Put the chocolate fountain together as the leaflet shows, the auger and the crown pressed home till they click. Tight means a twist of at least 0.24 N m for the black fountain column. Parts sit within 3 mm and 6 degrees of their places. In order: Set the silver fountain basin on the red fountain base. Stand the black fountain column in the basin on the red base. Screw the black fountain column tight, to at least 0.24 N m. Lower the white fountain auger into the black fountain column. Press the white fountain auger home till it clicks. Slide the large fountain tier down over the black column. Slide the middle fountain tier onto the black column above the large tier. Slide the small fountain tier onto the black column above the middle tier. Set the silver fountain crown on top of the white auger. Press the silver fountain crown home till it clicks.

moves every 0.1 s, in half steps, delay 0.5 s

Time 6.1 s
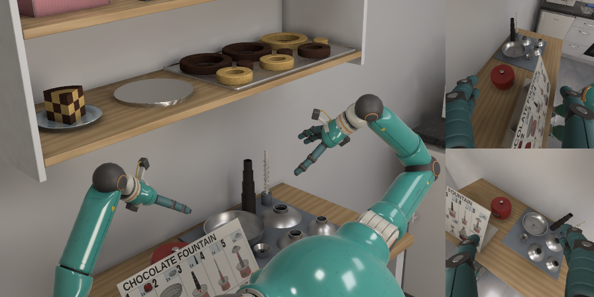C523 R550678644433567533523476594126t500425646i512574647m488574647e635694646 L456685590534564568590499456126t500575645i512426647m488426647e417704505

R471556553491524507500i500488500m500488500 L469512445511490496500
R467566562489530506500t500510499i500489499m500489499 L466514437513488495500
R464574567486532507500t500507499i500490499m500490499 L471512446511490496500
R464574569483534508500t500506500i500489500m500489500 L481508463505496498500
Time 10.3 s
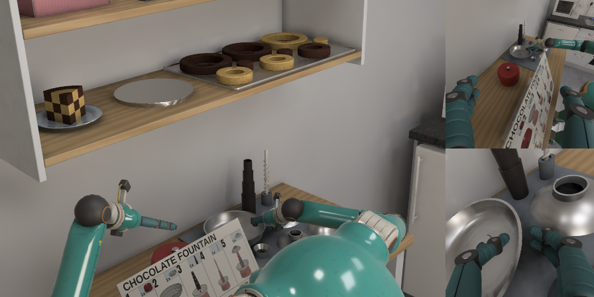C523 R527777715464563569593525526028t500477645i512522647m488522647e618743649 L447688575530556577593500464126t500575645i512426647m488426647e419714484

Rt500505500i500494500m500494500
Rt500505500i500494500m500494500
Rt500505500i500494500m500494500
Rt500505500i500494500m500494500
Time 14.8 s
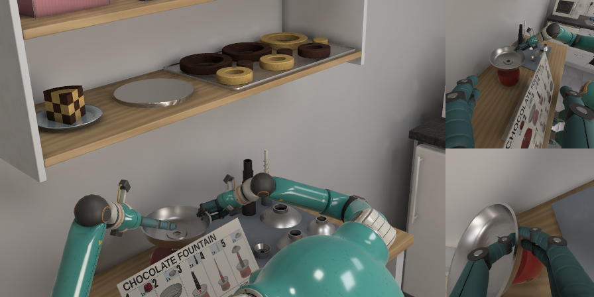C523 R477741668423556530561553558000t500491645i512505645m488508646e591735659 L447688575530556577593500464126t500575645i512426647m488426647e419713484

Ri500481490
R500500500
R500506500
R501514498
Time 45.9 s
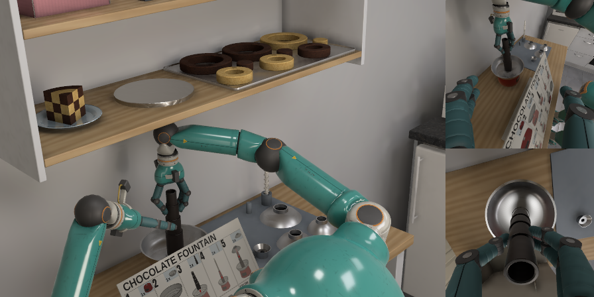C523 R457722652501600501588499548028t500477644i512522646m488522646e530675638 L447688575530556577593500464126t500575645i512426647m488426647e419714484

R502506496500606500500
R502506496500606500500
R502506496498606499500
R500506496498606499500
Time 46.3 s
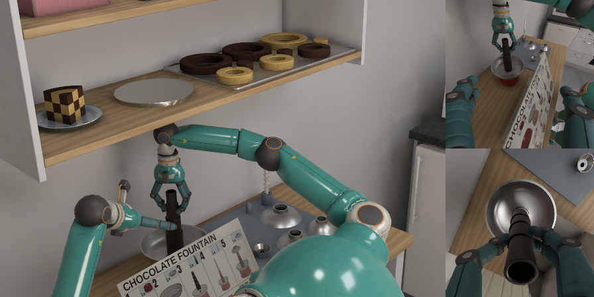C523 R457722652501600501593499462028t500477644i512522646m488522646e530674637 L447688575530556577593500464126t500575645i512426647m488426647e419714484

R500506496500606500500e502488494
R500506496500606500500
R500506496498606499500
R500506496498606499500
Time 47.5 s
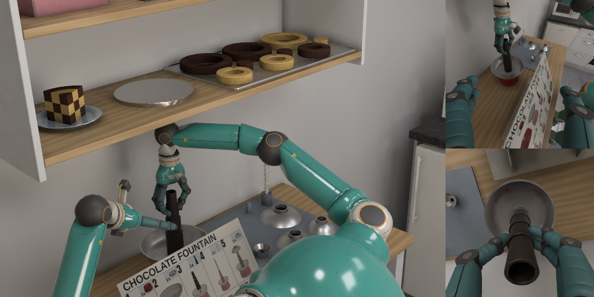C523 R458723652501600501414501450028t500477645i512521646m488523646e530669635 L447688575530556577593500464126t500575645i512426647m488426647e419714484

R497506501500520500500
Ri500478491
hold
hold
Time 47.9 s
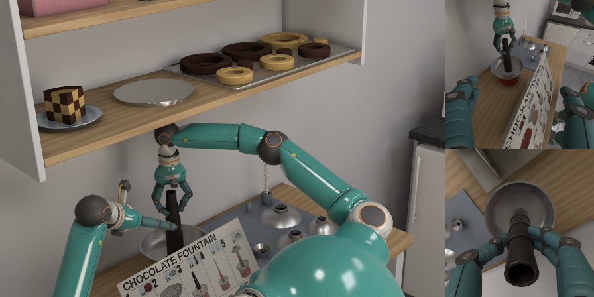C523 R458723652501600501402501480027t500477644i512520645m488523646e530668635 L447688575530556577593500464126t500575645i512426647m488426647e419714484

R499504502t500518493i500488496m500485495
R499502502t500501500i500499500m500499500
Rt500499500i500501500m500501500
R499502502500496500500t500498500i500502500m500502500
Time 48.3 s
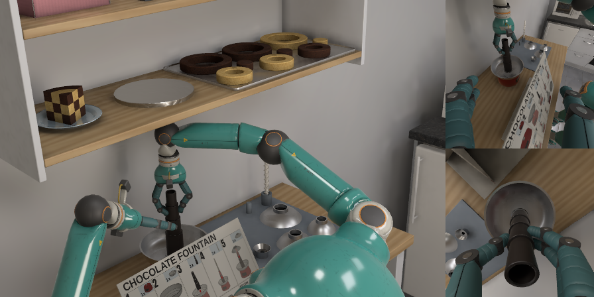C523 R458723652501600501401501489027t500477644i512520645m488523646e531668634 L447688575530556577593500464126t500575645i512426647m488426647e419714484

R499502502500478500500t500497500i500503500m500503500
R499502502500456500500t500493500i500509500m500507500
R499502502500434500500t500492500i500511500
R500502500500426500500t500495500i500507500
R500500500500450500500i500503501
hold
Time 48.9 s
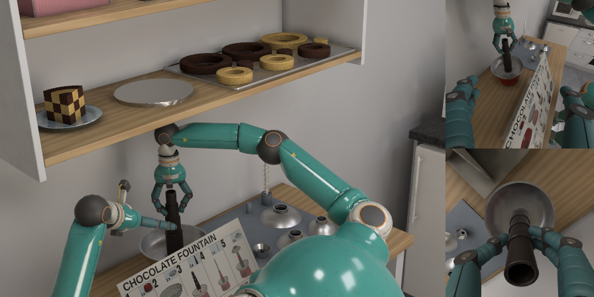C523 R458723652501600501401501483034t500474645i512523646m488526646e530668635 L447688575530556577593500464126t500575645i512426647m488426647e419713484

hold
hold
R501502503t500504501i500495500m500495500
hold
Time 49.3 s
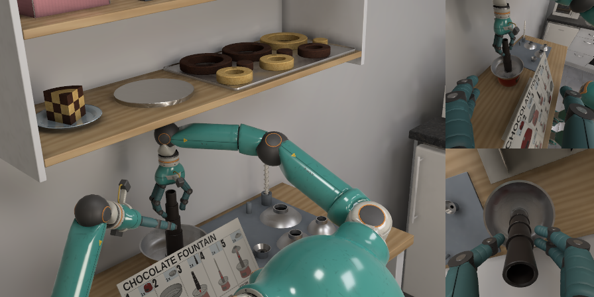C523 R458723652501600501418501442048t500467645i512532646m488532647e530670635 L447688575530556577593500464126t500575645i512426647m488426647e419713484

R501500503t500504500i500495500m500495500
Rt500505500i500495500m500495500
Rt500506500i500495500m500495500
Ri500495500m500495500
Rt500505500i500495500m500500499
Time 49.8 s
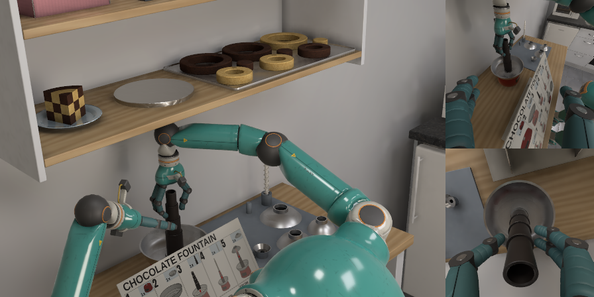C523 R458723652501600501419501441042t500470646i512529647m488529647e530670635 L447688575530556577593500464126t500575645i512426647m488426647e419713484

Rt500507498i500495499m500495499
Rt500521492i500485495m500484495
R500502500500502500500t500532484i500475490m500474491
R500502500500516500500t500530485i500476490m500476491
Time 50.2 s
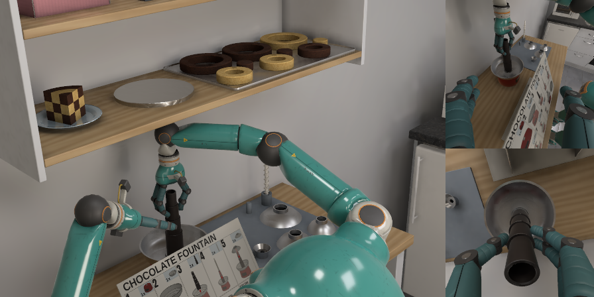C523 R458723652501600500419501441033t500475646i512524647m488525647e530670635 L447688575530556577593500464126t500575645i512426647m488426647e419713484

R499504502500532500500t500528487i500478492m500477492
R499506502500542500500t500526488i500479492m500478492
R499506502501540498500t500529486i500477491m500475491
R499506502501526498500t500532484i500474490m500473490
Rt500533483i500473489m500471489
hold
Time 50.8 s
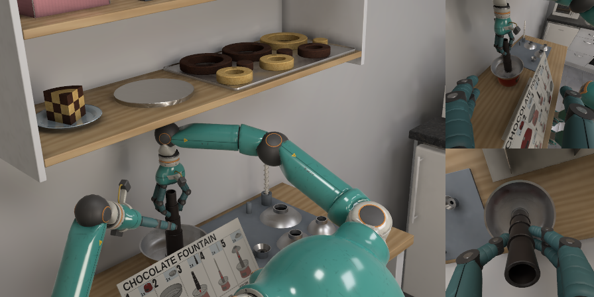C523 R458723652501600500415501448028t500477645i512522646m488523646e531670635 L447688575530556577593500464126t500575645i512426647m488426647e419713484

hold
Rt500518493i500486495m500485495
R498504504t500500501i500499500m500500501
Rt500499500i500501500m500501500
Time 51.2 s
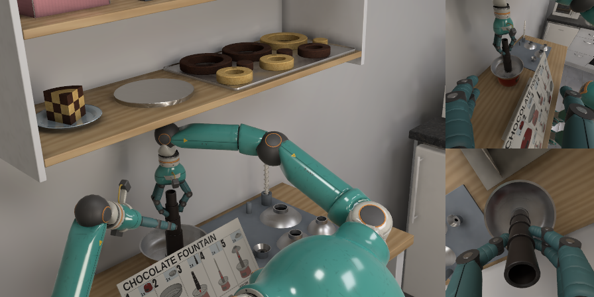C523 R458723652501600501405501468028t500478645i512522646m488523646e530669635 L447688575530556577593500464126t500575645i512426647m488426647e419714484

R499504508t500498500i500503500m500503500
R493500525502496501500t500497499i500503500m500504500
R488492547505488504500t500492500i500508500m500508500
R492490575512472512500t500486500i500515499m500513500
R498498595521456518500i500514499
R513510601527442523500i500508500
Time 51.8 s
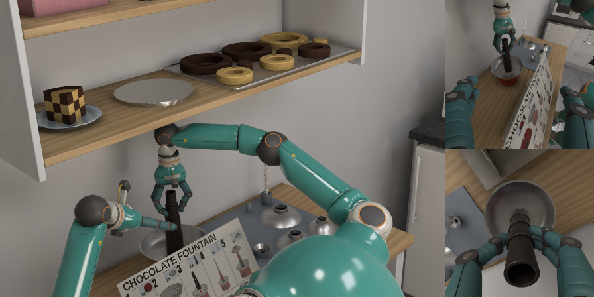C523 R458723652501600501405501468032t500475645i512524646m488525647e530670635 L447688575530556577593500464126t500575645i512426647m488426647e419714484

R526522592531434524500i500502500
R535528580535430524500e613484571
R539534571540430524500i500499500
R540534563543432521500
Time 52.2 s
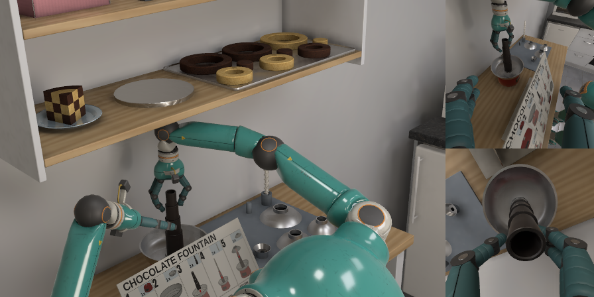C523 R456722665495600506411498455053t500465645i512535646m488534647e530672637 L447688575530556577593500464126t500575645i512426647m488426647e419713484

R540532559546434520500
R541532557549436517500
R542532555554438517500
R541528551559444515500
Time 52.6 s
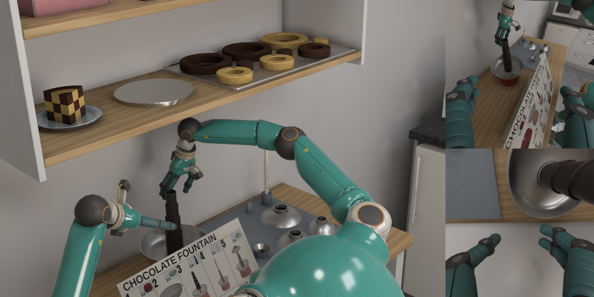C523 R461727684472594521444501417062t500461645i512540646m488539647e553670651 L447688575530556577593500464126t500575645i512426647m488426647e419714484

R542526549562448512500
R544524545567452507500
R546524544570456504500e571550511
R552518542571462502500e579574510
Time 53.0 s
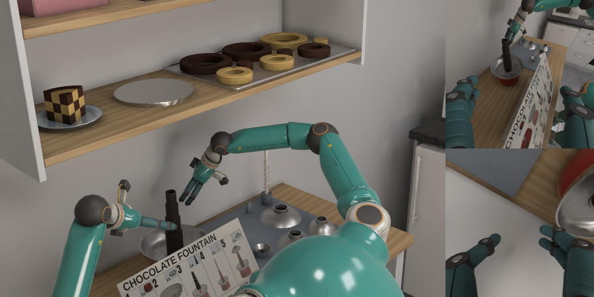C523 R468733695450581530482524405062t500460645i512540646m488539647e569674658 L447688575530556577593500464126t500575645i512426647m488426647e419714484

R558512547572470500500
R556502546563478501500
R550506537551486498500
R544502534547490496500
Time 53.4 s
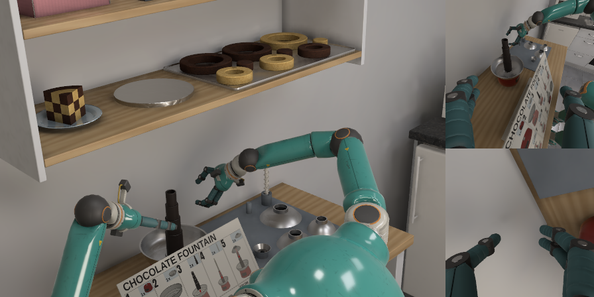C523 R478739707428558538518569429062t500460645i512539646m488539647e590683662 L447688575530556577593500464126t500575645i512426647m488426647e419714484

R544502534547490496500
R551502537548492495500
R558500542551496494500
R563496545556498491500
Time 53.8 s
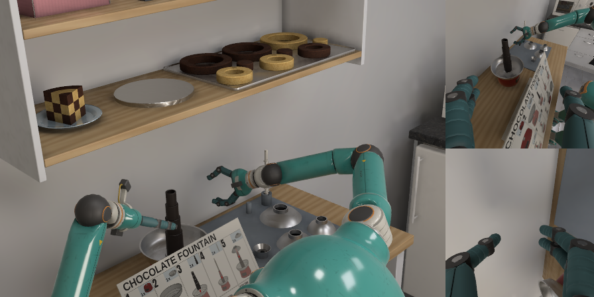C523 R488741715419540544528591469062t500460645i512539646m488539647e602695662 L447688575530556577593500464126t500575645i512426647m488426647e419713484

R574496551561500489500
R585494561569504486500
R588494564570508484500
R590496565571512481500
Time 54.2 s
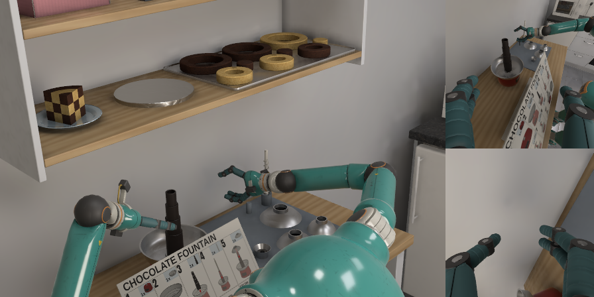C523 R500741723417524550533594509062t500460645i512539646m488539647e614713659 L447688575530556577593500464126t500575645i512426647m488426647e419714484

R587494566574516480500
R584496569575518478500
R574500571575522478500
R559502569570522478500
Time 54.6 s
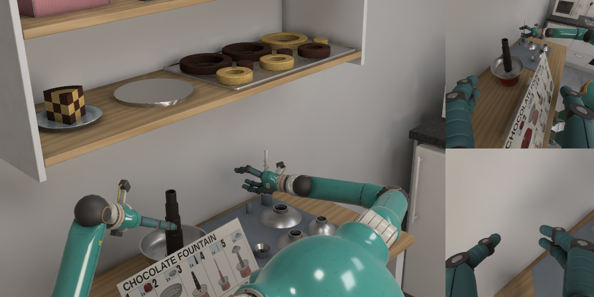C523 R513739733418509556539581544062t500460645i512539646m488539647e620726654 L447688575530556577593500464126t500575645i512426647m488426647e419714484

R537508555555518483500
R516504538537514490500
R505504519519508495500
hold
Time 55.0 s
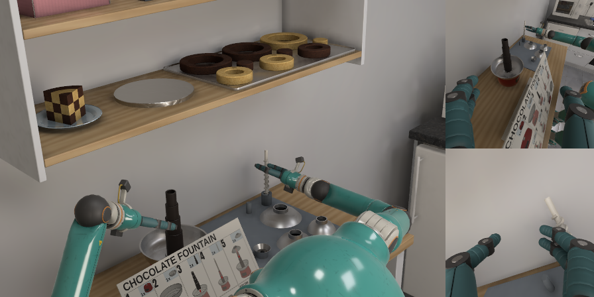C523 R534738749424486564556534575062t500460645i512539646m488539647e617741650 L447688575530556577593500464126t500575645i512426647m488426647e419714484

hold
R499500502t500501500i500499500m500499500
R490496509t500509500i500491500m500491500
R480492515t500512500i500488500m500488500e478478516
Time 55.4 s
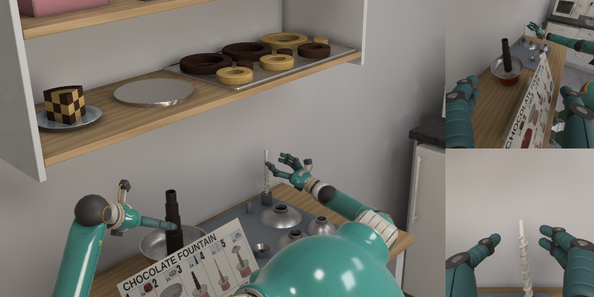C523 R541739760429470564567500574062t500460645i512539646m488539647e606743653 L447688575530556577593500464126t500575645i512426647m488426647e419713484

R473488521i500488500m500489500e469472521
R475488522t500509499i500493499m500493499e463472521
R478492521498500499500t500502500i500498500m500497500
R482490516t500508498i500494499m500493499
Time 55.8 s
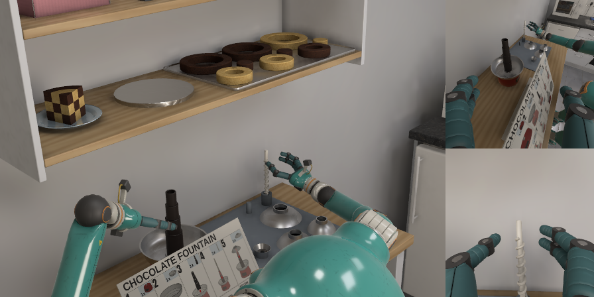C523 R541738760429470564567499574061t500461645i512539646m488538647e605742654 L447688575530556577593500464126t500575645i512426647m488426647e419713484

R488498508t500518494i500485496m500485496
Rt500498501i500500501m500501501
R499498502m500505501
hold
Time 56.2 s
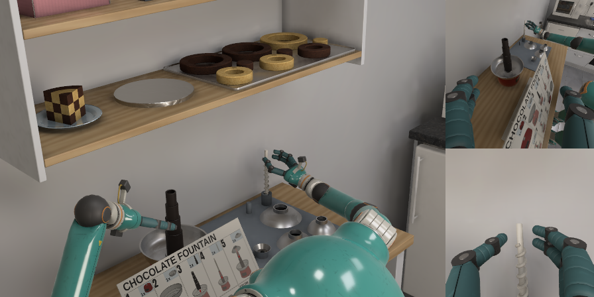C523 R536736765429470564567499574036t500473645i512527646m488527646e597736658 L447688575530556577593500464126t500575645i512426647m488426647e419713484

R500500500
Ri500501500
hold
Rt500505500i500494500m500496500
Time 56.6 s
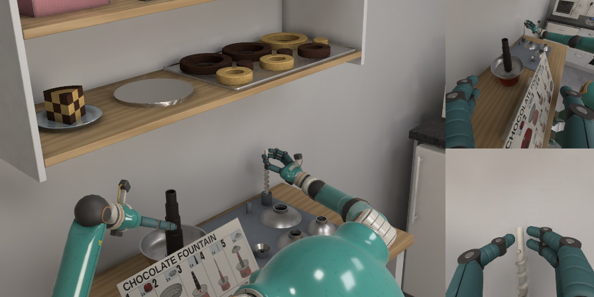C523 R534736766429471564567499574017t500484642i512518644m488518645e594735659 L447688575530556577593500464126t500575645i512426647m488426647e419714484

hold
Rt500505500m500496500
Rt500505500i500494500m500496500
Rt500505500i500494500m500496500
